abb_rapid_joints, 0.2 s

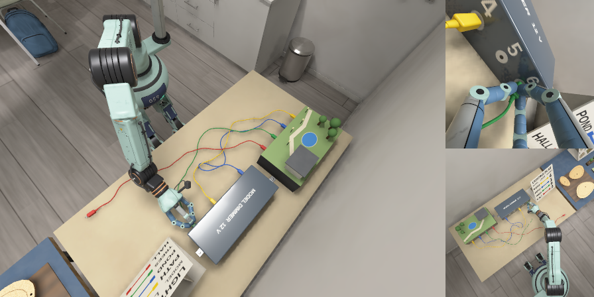R joints 34 57 92 -45 -49 82, 633 -304 56, 91 0 -42, 20 -87 45, 4, tips 0 -13 145, 3 1 144, -11 7 145. Torso joints 280. Base. Camera 760 -340 880, -26 37 -89, 74 67 6
MoveAbsJ [34.1,57.1,92.5,-44.9,-49.0,82.4], vmax, fine, tool0;
g_MoveTo 3.8;
Set_thumb [0.0,-12.8,144.8];
Set_index [3.1,1.2,143.9];
Set_middle [-11.4,7.5,145.1];
Set_torso [279.8];
Set_base [0.0,0.0,0.0];

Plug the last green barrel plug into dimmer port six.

MoveAbsJ [33.7,57.8,91.1,-44.9,-48.1,82.9], vmax, fine, tool0;
g_MoveTo 19.7;
Set_thumb [0.0,9.2,131.8];
Set_index [-21.8,-12.8,121.9];
Set_middle [16.6,-9.5,124.1];
Set_base [0.1,-0.1,0.0];
